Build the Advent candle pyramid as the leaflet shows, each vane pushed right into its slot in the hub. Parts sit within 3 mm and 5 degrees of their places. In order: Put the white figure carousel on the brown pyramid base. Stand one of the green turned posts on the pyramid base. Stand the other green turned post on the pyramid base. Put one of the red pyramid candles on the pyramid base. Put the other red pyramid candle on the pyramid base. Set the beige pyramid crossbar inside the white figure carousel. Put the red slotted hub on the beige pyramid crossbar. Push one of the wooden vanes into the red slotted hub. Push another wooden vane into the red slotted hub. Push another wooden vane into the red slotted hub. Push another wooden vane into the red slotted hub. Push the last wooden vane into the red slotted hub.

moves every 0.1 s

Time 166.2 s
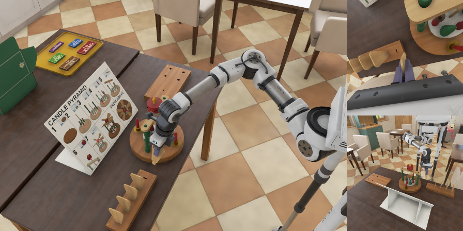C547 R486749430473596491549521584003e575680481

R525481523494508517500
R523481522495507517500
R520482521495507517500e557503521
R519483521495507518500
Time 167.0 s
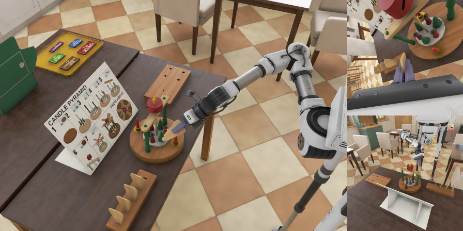C547 R502735447428569491545555570003e621683496

R513486517497506519500
R512486517498507519500
R510486516498507519500
R509487515498507519500
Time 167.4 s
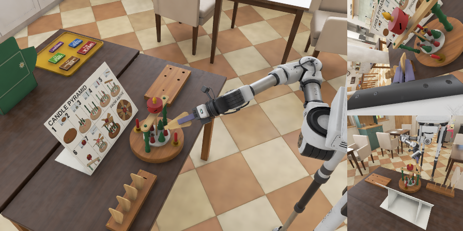C547 R507730454412547497535569564003e638700497

R509488515498508518500e528560492
R508488515499508518500e525561488
R507488514499508518500e520569482
R507489513499509518500e513582473
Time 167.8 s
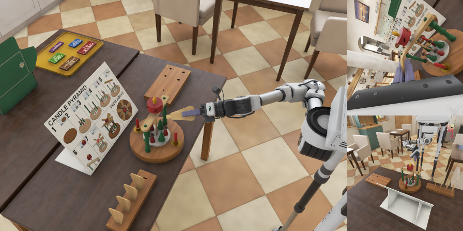C547 R511725460403524506523577559003e649725493

R505490511499509517500e506585466
R504492509499508515500e499576462
R502494507500506511500e496558466
R501497505500504507500e494541473
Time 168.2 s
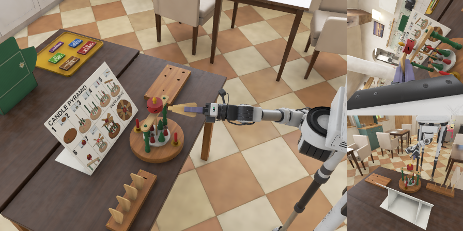C547 R513722464401506516514581557003e650755479

R500499502500502503500
hold
hold
R500500500
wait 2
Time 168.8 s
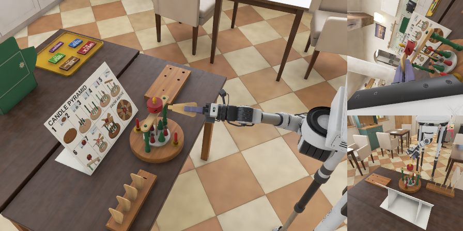C547 R513722464402504517514582556003e649760475

R498502502e497506496
R495503505e495510494
R492505507
R491506508500501501500e492509495
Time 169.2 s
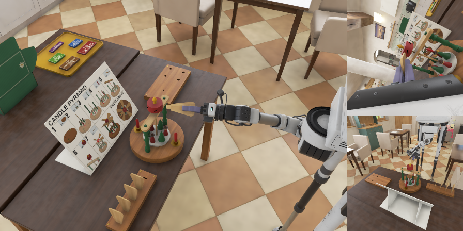C547 R510724466402505517514582556003e647763474

R492505507e492511493
R493504506e492511493
R495502504e493509494
R496502502e493509494
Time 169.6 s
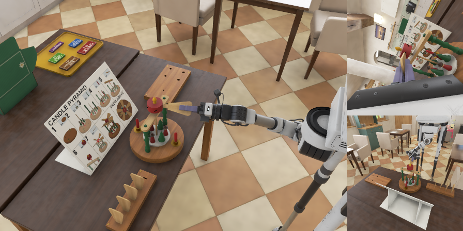C547 R508725468402504518513582556003e644767471

R496501500e492509493
R495500500e491508493
R493500500e489508494
R491500501e487507496
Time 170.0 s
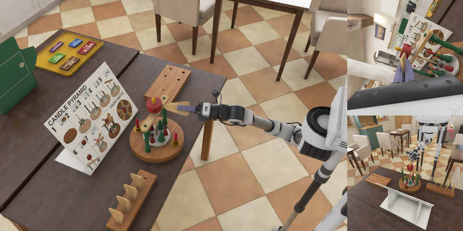C547 R505726468402504518513582556003e640770469

R489500502e485507497
R488499503e484506497
R488500503e485506496
R490500502e487506495
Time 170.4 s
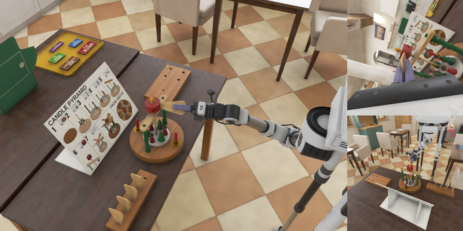C547 R501726469402504518513582556003e634773468

R494500501e492504496
hold
hold
hold
R502501499500500501500e500506493
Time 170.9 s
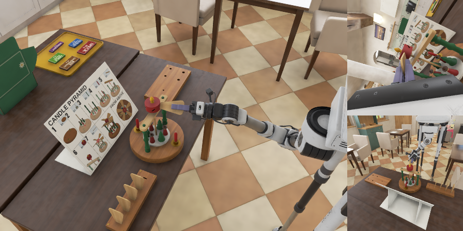C547 R500726470402504518514582556003e632774467

R504501499500500502500e502511486
R505501499500500503500e502513483
R505501499501500503500e503512483
R504501500
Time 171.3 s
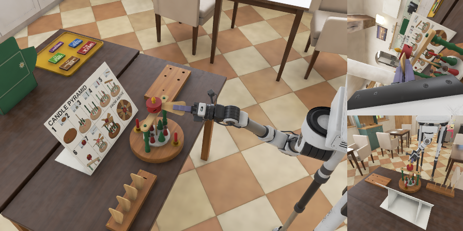C547 R502726469402501518511582556003e633778460

R502500500500500501521
hold
hold
hold
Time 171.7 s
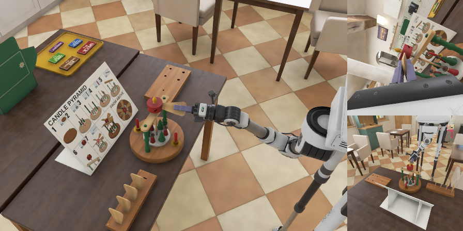C547 R502726469402500518510582556016e634779459

hold
hold
hold
R506500499e501506491
R512501496e504511482
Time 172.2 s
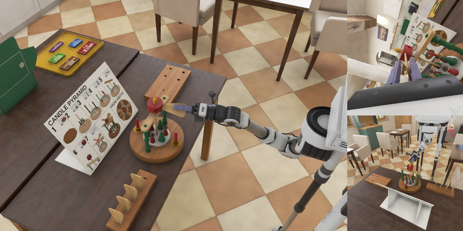C547 R503726469402500518510582556024e634780458

R517505489500499499500e510512478
R517511480500498497500e515508482
R508519469501495493500e512502493
R497525460501491489500e502497505
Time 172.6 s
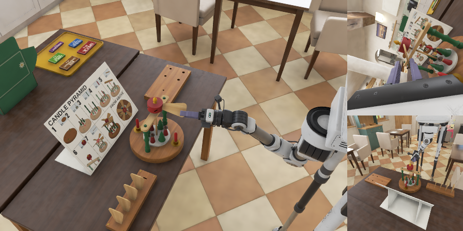C547 R509731461401504515512581557024e639783451

R486528457500489485500e486493517
R479527459500489483500e473489525
R475524463501490482500e463484531
R474521465501490482500e456479532
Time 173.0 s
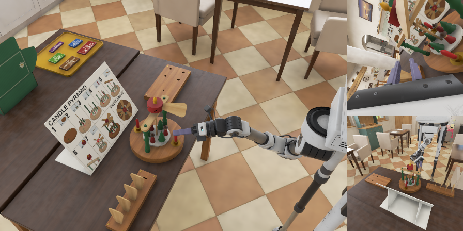C547 R501741445404526500521577560024e629779460

R474518467501490481500e453471537
R474516469501491481500e450464537
R475513471501492482500e447462531
R475511473501492482500
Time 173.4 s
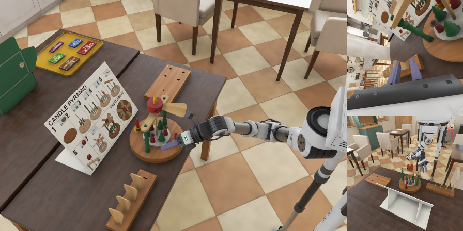C547 R490748432414550489533569564024e609766474

R476509475502492481500
R477507476503493481500
R478505477503493481500
R479504478503493482500
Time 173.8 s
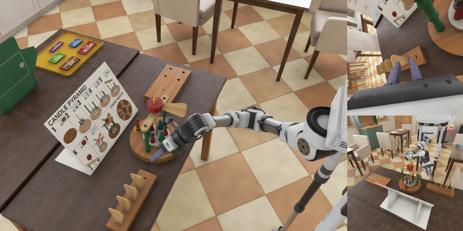C547 R481750421432572483543557570024e586751477

R481503480504493482500
R483501482505494482500
R484499483506494481500
R485498484506493482500
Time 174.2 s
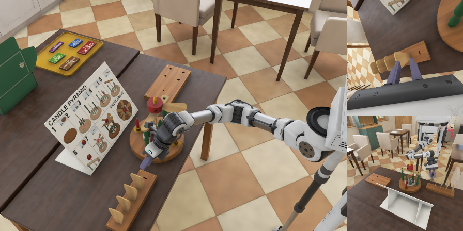C547 R473751413455588483549540578024e567736472

R487498486506493482500
R489498488507493483500
R490500489508493483500
R492504490509493484500
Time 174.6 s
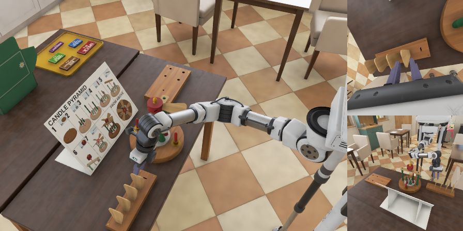C547 R469750408480597488548520586024e552723462

R495512493509493486500
R498521496508493488500e484488478
R499530499506495492500e491497486
R499534500504497495500e497508491
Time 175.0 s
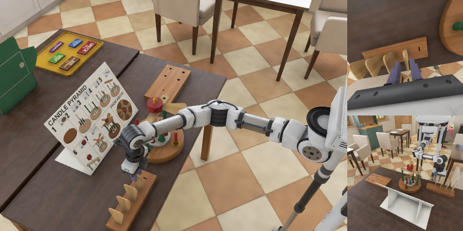C547 R467757405498600498541502591024e545718452

R500529500e499512495
R500520500
R500510501
hold
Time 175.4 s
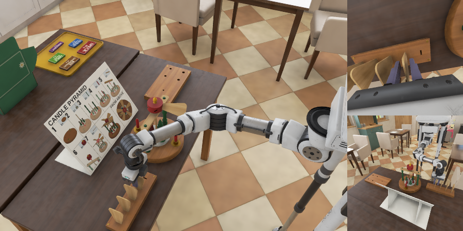C547 R467766406500600500540500591024e545721451

hold
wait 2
R500501500
R501501501501500500476
hold
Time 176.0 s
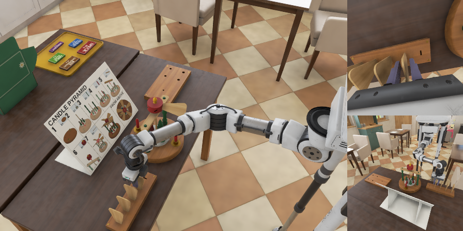C547 R467767406500600501541500591024e545722451

hold
hold
hold
hold
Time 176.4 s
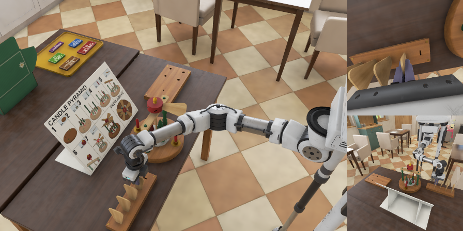C547 R467767406500600501541500591003e545721451

R500499500
R500494500
R500487500
R501482501
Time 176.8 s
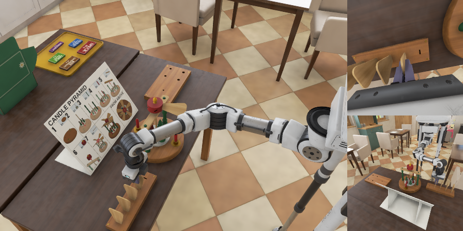C547 R467763406499600501541500591003e545720451

R504479504499499502500
R510478511498498506500
R516475519497496510500
R522472527496494514500
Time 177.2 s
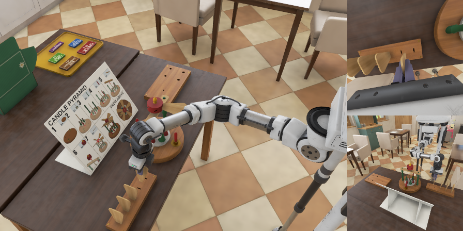C547 R472754411489599498536506593003e550718460

R525469532495493517500
R525467534494493518500
R525467534494493517500e549515539
R525468534493493517500
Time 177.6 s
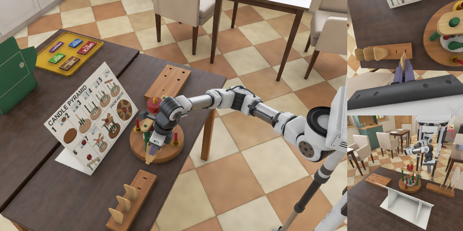C547 R482740425465593488523521595003e568722478

R524469535493494518500
R523470536492494518500
R523470537492494517500
R522471537491494517500
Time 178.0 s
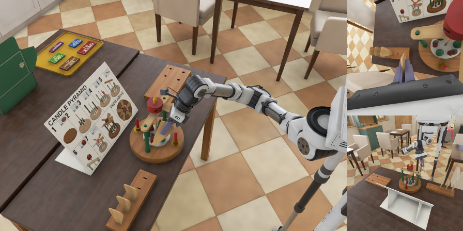C547 R492728440445579474508536593003e590731488

R520472538490495517500
R519474538489495516500
R518476539489495516500
R517478540488495515500
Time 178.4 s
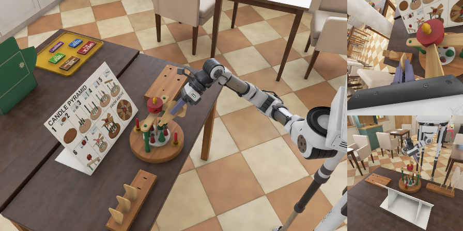C547 R500718456431560459492549587003e606742489

R515480540487495514500e518527490
R513483540486494513500
R511487541485494513500
R508491541484494511500
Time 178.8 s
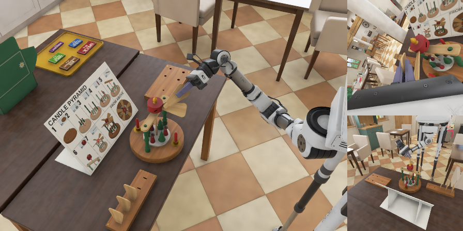C547 R506711473426536443474563573003e612751485

R504495540484493509500
R499501538484491506500
R495507537484489505500
R491514533485487502500
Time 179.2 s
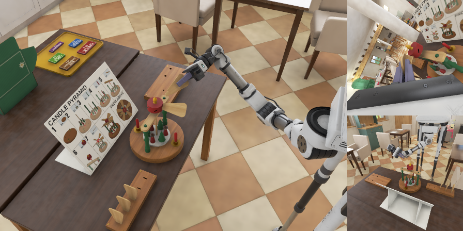C547 R505712489433514427459575553003e608752485

R487519530487486500500
R484523524490486499500
R483524518493487498500
R486520511496490498500
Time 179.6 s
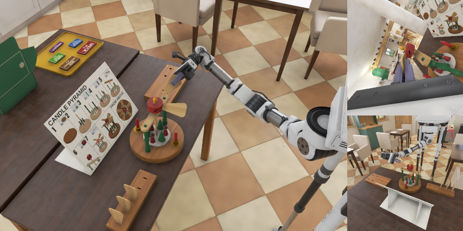C547 R499721497449504414451581533003e594741486

R490513506499493498500
R495507503500497499500
hold
hold
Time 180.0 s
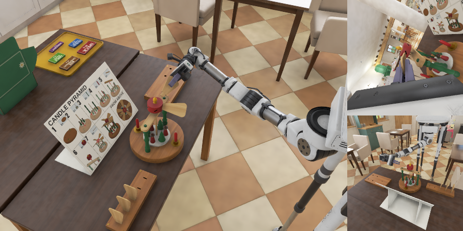C547 R497723498453504412451582530003e587735486

hold
hold
R498501496500501500500
R497502492500503500500
R497503490500503499500
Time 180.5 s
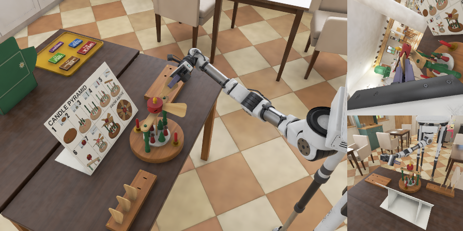C547 R496724496451505413452582532003e589738486

R497502490500503500500
R497501492
R498501494
R499501496
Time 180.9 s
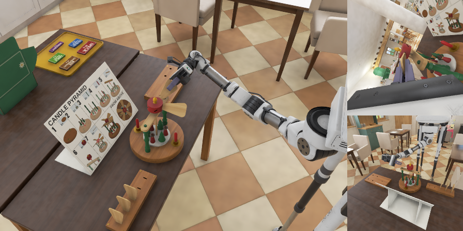C547 R495724493449505414452582533003e591742485

R498501495
R497500494
R495500492
R494499490
